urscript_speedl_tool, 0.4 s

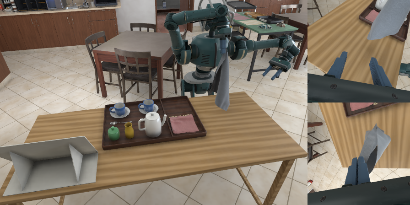R 373 422 1122, 6 95 -31, -16 31 94, 2. L 691 604 1153, -70 61 -37, -48 -1 88, 50. Base. Camera 863, -2 56 83, 100 4 0

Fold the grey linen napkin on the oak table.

speedl(in_tool([-0.005, -0.010, 0.002, -0.01, 0.01, 0.47]), a=5) # right
rq_move(247) # right
speedl(in_tool([-0.014, 0.015, 0.015, 0.02, 0.13, 0.01]), a=5) # left
rq_move(138) # left
set_base([0.000, 0.000, 0.000])
